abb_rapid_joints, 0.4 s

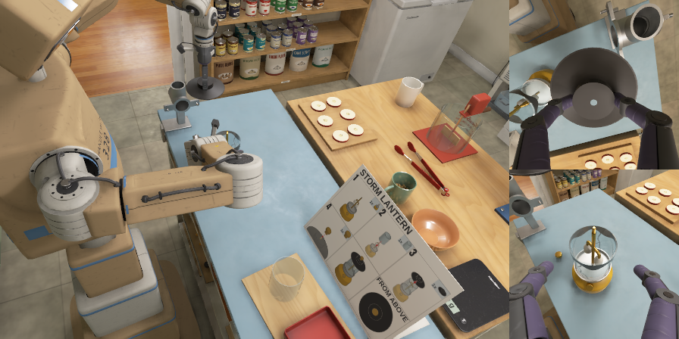R joints 88 12 -117 106 -19 -39 -156, 431 50 213, 51 57 -64, 75 -67 0, 112, tips 0 -65 146, 0 64 146. L joints 114 25 -126 74 -71 27 26, 476 309 279, 0 0 -100, 35 94 0, 48, tips 0 32 146, 0 -32 146. Torso joints 694. Base. Camera 100 -731 1059, 34 58 -74, 90 -43 8
T_ROB_R: MoveAbsJ [88.0,11.7,-116.9,106.0,-18.9,-39.3,-155.7], vmax, fine, tool0;
T_ROB_R: g_MoveTo 111.8;
T_ROB_R: Set_thumb [0.0,-64.7,146.4];
T_ROB_R: Set_index [0.0,63.7,146.5];
T_ROB_L: MoveAbsJ [113.8,25.2,-126.2,73.7,-71.1,27.4,25.9], vmax, fine, tool0;
T_ROB_L: g_MoveTo 47.5;
T_ROB_L: Set_thumb [0.0,31.8,145.6];
T_ROB_L: Set_index [0.0,-32.3,146.1];
Set_torso [693.9];
Set_base [0.0,0.0,0.0];

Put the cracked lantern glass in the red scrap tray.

T_ROB_R: MoveAbsJ [84.6,7.2,-117.8,96.2,-15.7,-35.6,-158.7], vmax, fine, tool0;
T_ROB_R: g_MoveTo 111.7;
T_ROB_R: Set_thumb [0.0,-64.9,146.4];
T_ROB_R: Set_index [0.0,63.6,146.5];
T_ROB_L: g_MoveTo 32.9;
T_ROB_L: Set_thumb [0.0,6.6,137.7];
T_ROB_L: Set_index [0.0,3.4,133.2];
Set_base [0.2,-0.3,0.0];
